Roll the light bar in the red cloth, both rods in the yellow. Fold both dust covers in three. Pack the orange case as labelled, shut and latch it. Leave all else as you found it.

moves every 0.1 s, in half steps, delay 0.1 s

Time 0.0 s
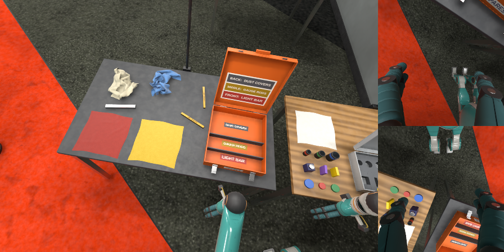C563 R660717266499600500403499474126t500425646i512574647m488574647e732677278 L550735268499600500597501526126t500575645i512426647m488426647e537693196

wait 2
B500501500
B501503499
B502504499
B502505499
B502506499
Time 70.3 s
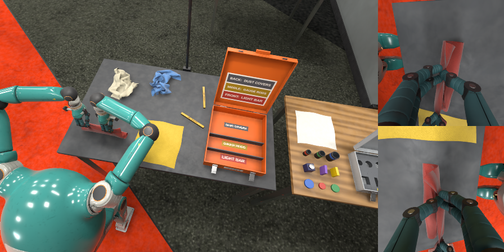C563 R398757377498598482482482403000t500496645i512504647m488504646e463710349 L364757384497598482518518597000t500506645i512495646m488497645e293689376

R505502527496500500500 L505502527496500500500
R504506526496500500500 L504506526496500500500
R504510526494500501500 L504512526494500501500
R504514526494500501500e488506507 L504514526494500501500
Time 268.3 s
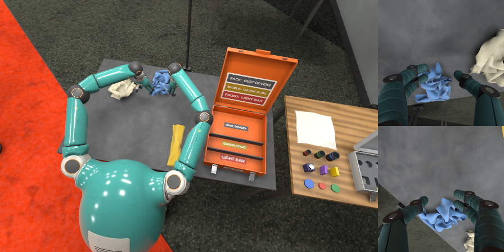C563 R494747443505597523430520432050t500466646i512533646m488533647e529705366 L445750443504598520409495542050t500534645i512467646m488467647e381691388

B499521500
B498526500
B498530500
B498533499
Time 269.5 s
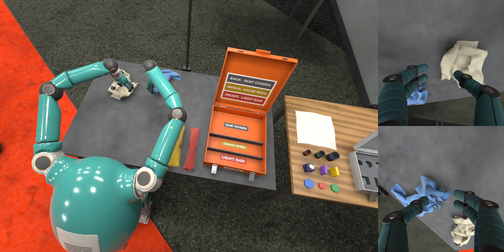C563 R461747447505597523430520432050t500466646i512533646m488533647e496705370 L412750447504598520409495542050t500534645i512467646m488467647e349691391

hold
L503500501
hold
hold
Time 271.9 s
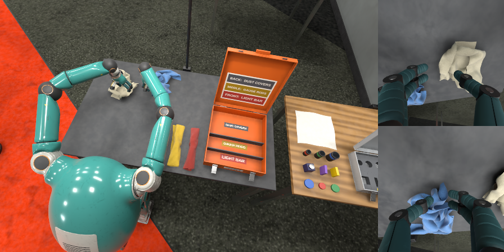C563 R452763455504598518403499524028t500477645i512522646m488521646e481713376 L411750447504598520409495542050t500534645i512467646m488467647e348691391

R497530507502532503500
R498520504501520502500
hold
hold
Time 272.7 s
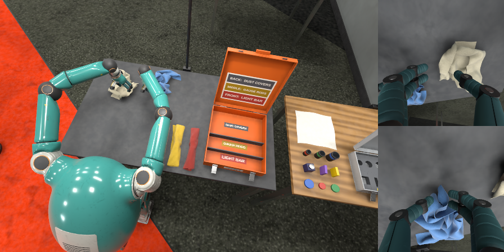C563 R451769456505598518411497545026t500478645i512521646m488521646e478716377 L411749447504598520409495542050t500534645i512467646m488467647e348691391

R499526503498516501500t500510497i500492498m500492498
R498526504497512499500t500497501i500501501m500501501
R498528504499510498500t500504499i500497499m500497499
R499518503t500495502i500503501m500503501
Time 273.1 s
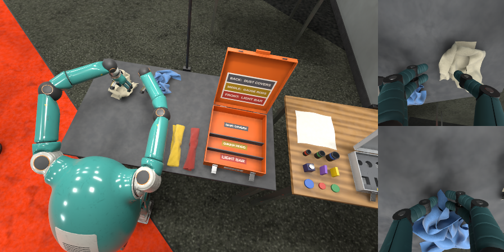C563 R451775457507598516416497553016t500484644i512516646m488516645e476720378 L411749447504598520409495542050t500534645i512467646m488467647e348691391

R500506500
hold
Rm500502501
Rm500501501
hold
R501502502
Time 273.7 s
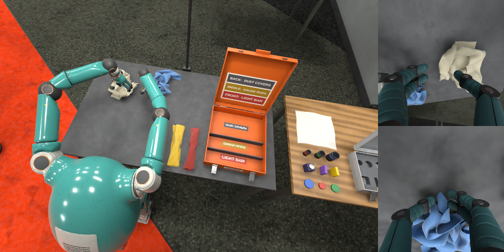C563 R451776457508598516416498555022t500480645i512519646m488519647e475721378 L411749447504598520409495542050t500534645i512467646m488467647e348691391

R501504502
hold
R500504500
Ri500501501
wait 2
Rt500505500i500496501m500495500
hold
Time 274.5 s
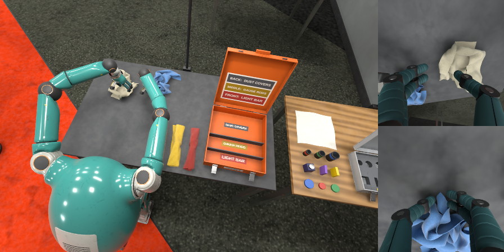C563 R451777457507598516416497555022t500480645i512518646m488519647e475721378 L411749447504598520409495542050t500534645i512467646m488467647e348691391

Rt500505500i500496500m500494500
Rt500505500i500494500m500494500
Rt500505500i500494500m500494500
Rt500505500m500494500
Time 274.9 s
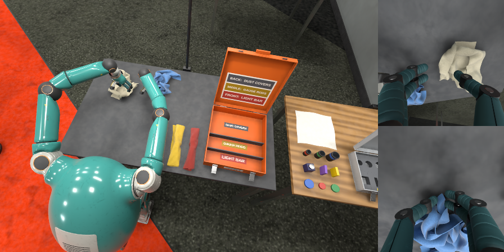C563 R451777457507598516416497555011t500486645i512515647m488513647e475721378 L411749447504598520409495542050t500534645i512467646m488467647e348691391

Rt500505500i500495500m500494500
Rt500505500i500495500m500494500
Rt500505500i500495500m500494500
Rt500505500i500495500m500493499
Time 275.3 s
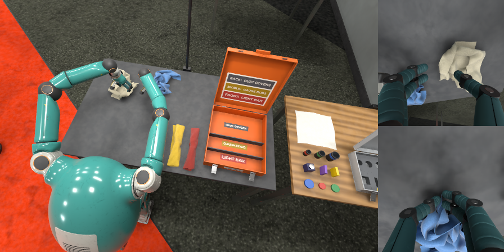C563 R451777457507598516416497555000t500492646i512509647m488507648e475721378 L411749447504598520409495542050t500534645i512467646m488467647e348691391

Rt500506500i500494500
Rt500502499i500493499
Ri500493499m500495498
Ri500492499
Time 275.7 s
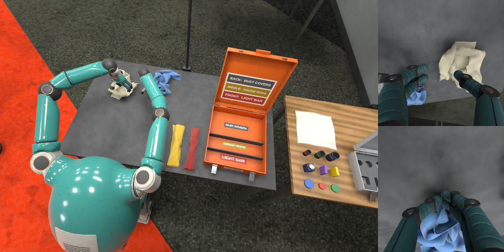C563 R451776457507598516416497555000t500491647i512507648m488506649e475721378 L411749447504598520409495542050t500534645i512467646m488467647e348691391

Rt500511496i500494497m500491496
R502506499t500522489i500486492m500483491
Rt500531481i500479487m500475486
R502504499t500531480i500478488m500473485
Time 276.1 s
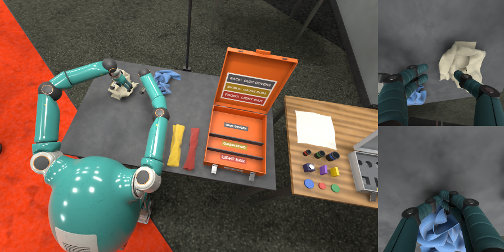C563 R451777457507598516416497555000t500495646i512505646m488505648e475721378 L411750447504598520409495542050t500534645i512467646m488467647e348691391

Rm500474485
hold
hold
R501504502
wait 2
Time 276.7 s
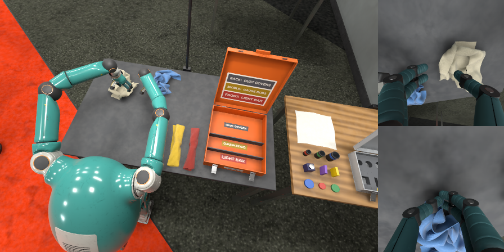C563 R451777457507598516416497555000t500496645i512504646m488505648e474721378 L411749447504598520409495542050t500534645i512467646m488467647e348691391

hold
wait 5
R501490497 L500500500501510502500t500496500i500505500m500505500
R500476493500498500500 L498500501500518504500
R499466487500496500500i500479488 L498500501501522506500t500496500
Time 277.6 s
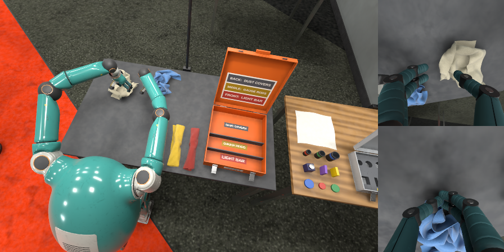C563 R451776457507598516416498555000t500496645i512504646m488505648e475721378 L411749447504598520411494546047t500532645i512469646m488469647e348691391

R498466480500494500500t500523486i500483491m500478488 L497500499501524506500t500494499i500504499m500505499
R497468472498492501500t500517491i500488494m500483492 L496500500500528504500t500499500i500501500m500501500
R497470464497490502500t500513494i500491496m500486494 L496500500499532505500t500495499i500504499m500505499
R496470458496486500500 L496500500500534507500t500501501i500499501m500499500
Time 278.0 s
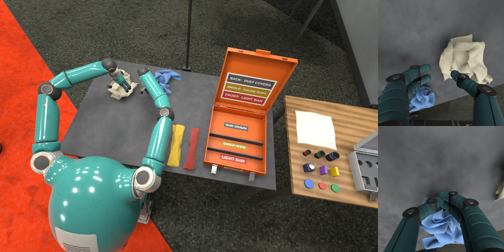C563 R450768451506599516413497549000t500496645i512504646m488505648e483716376 L410749447504598520424490565038t500528645i512473646m488473646e347692392

R495472454496486500500t500514493 L495498499500534507500
R494474452494486501500 L493498500500534507500
R496474451494486501500e536480485 L493498500500534507500
R496476451494486501500 L494498501498534508500t500501500
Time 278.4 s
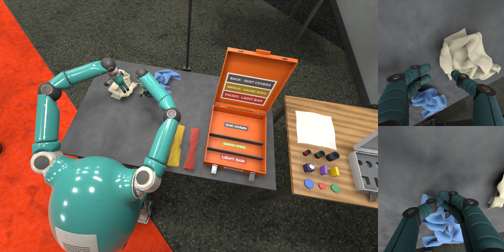C563 R449763442504599513409498541000t500495645i512504646m488505648e490714374 L409749447503598519441487580039t500528645i512472647m488472646e346692392

R497478448494486501500 L494498501497532507500
R497482448494488501500 L495502499499530505500
R497486448494490501500 L495500499500530504500
R496488447494490501500 L495498499500528504500
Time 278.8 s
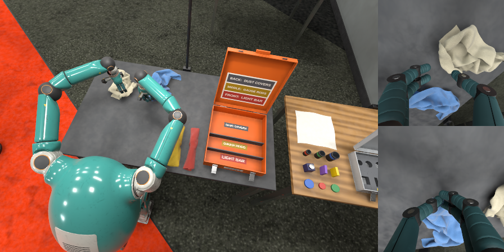C563 R448758431502599510405499532000t500495645i512504646m488505648e497711371 L408749447503599517463486592040t500529645i512472647m488472646e346693392

R497490445493490500500 L496498500499528505500
R497490445493492500500 L496498500499528505500
R495490445494492501500e525488483 L496498500499526503500
R496490444494490501500 L493498500499526503500
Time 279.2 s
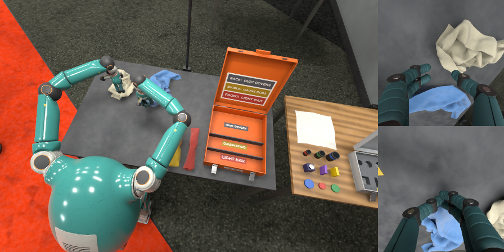C563 R447756419501600506403500526000t500496645i512504646m488505648e502710368 L407748447503599515483485597040t500529645i512472647m488472646e345694393

R497490445493490500500 L495500499499528505500
R496490447493490500500 L497498499499528505500
R497492448494492501500 L497500499500526504500
R499496468496494500500 L497500499501516502500
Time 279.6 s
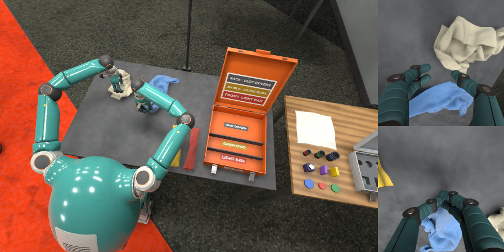C563 R447754407501600501402501519000t500496645i512504646m488505648e507708364 L406748446502599514504486599040t500529645i512472647m488472646e345695393

hold
hold
R498500501
hold
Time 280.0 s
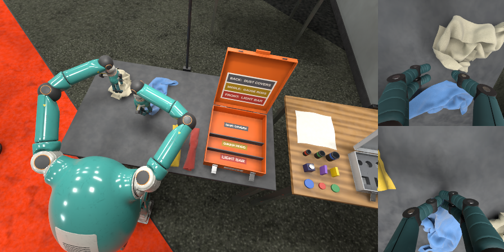C563 R447754404501600500402501517000t500496645i512504646m488505648e508708363 L405748446503599514508486599040t500529645i512472647m488472646e344695393

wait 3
R501496502 Lt500501500i500499500m500499500
R502478508504500500500 L498498497497502495500t500509500i500491500m500490500
R506458513509500499500 L494496494497502490500t500510500i500490500
R506446517509500499500 L491496494494502487500
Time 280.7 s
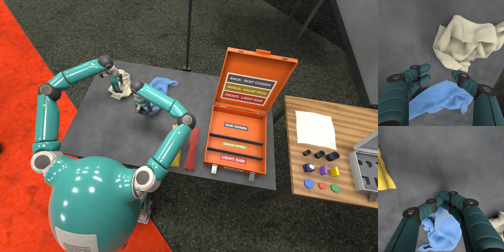C563 R447751405501600502402500517000t500496645i512504646m488505648e508706363 L405748446505599513509487599048t500533646i512468647m488468646e342695393

R506446517509500499500 L493498492494502487500
R506446517509498499500 L494498494496502486500
R507446519511500498500e495468491 L494496494496502486500
R506446517511500498500e492462491 L493496492494502487500
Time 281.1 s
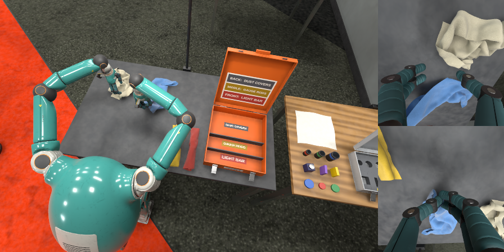C563 R448740409501600508401500517000t500496645i512504646m488505648e507702363 L404747445514599510509489599059t500539645i512462647m488463646e337696393

R506446517509500499500e492456486 L495496491494504487500
R506444517511500498500e490458487 L495498491496502489500
R505442516512500497500 L495498491496502489500
R506442513512500497500 L493496492496502489500
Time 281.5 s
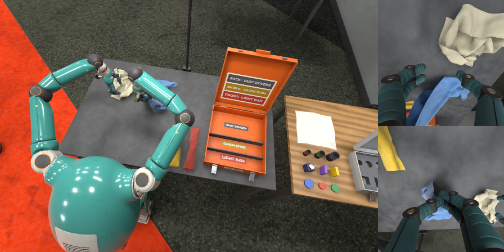C563 R450727413503599517402500517000t500496645i512504646m488505648e504692360 L403747442524597506510492599060t500539645i512462647m488463646e331698392

R506442513512500497500 L495496491496502489500
R506440513514500496500 L496494493496502489500
R504440514515500498500 L495494491496502489500
R506440513513500499500 L493496492496502489500
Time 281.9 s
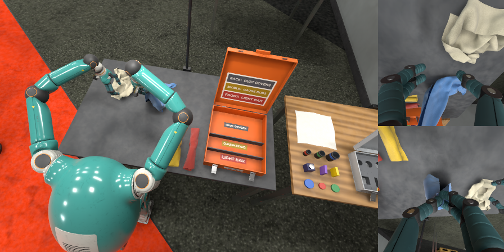C563 R451716416504597525402500517000t500496645i512504646m488505648e503688359 L403746441531595502511494599060t500539645i512462647m488463646e327699391

R506440513512500497500 L495498491496502489500
R504442514512498497500e484468489 L496496493496502489500
R503442512512500497500 L496496493496502489500e479504492
R502442508512500497500 L495498491496502489500e479502492
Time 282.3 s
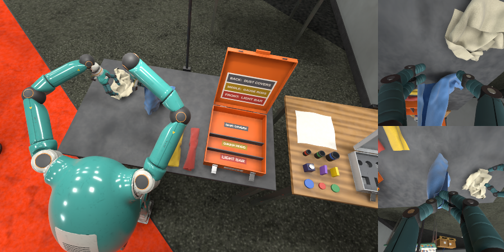C563 R452703419505594534401500517000t500496645i512505647m488505648e500683357 L402745439539592499512496599060t500539645i512462647m488463646e323701390

R503446505512500497500 L495498491497502488500
R503446505511500498500 L499498494498502489500
R502448503511500498500 L499498494497502490500
R501446502511500498500 L498498492497502490500
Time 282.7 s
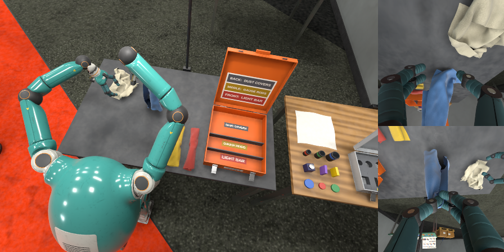C563 R453691421507591541401500517000t500496645i512505647m488505648e497677355 L401744437546588496513498599060t500539645i512462647m488463646e319702389

R499448503511500498500 L498498492497504490500
R499446503511500498500 L498498492497504490500
R502448503511500498500 L497500495497502490500
R502448503511500498500 L497500495498502489500
